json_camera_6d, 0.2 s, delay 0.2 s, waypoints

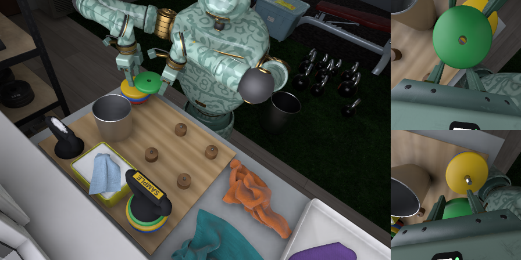R -234 -198 917, -1 64 77, 21 -75 63, 51. L -122 -166 919, -41 52 75, 20 -75 63, 51. Base. Camera 782, 15 -62 -77
{"right": {"position": [-0.234, -0.198, 0.917], "rotation": [-0.978, -0.169, 0.126, 0.210, -0.751, 0.626], "gripper": 0.051}, "left": {"position": [-0.122, -0.166, 0.919], "rotation": [-0.890, -0.410, -0.199, 0.203, -0.748, 0.632], "gripper": 0.051}, "base": [0.000, 0.000, 0.000]}

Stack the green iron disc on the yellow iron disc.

{"right": {"position": [-0.289, -0.234, 0.939], "rotation": [-0.984, -0.131, 0.117, 0.176, -0.755, 0.631], "gripper": 0.050}, "left": {"position": [-0.183, -0.212, 0.947], "rotation": [-0.892, -0.374, -0.255, 0.140, -0.764, 0.630], "gripper": 0.050}, "base": [0.000, 0.000, 0.000]}
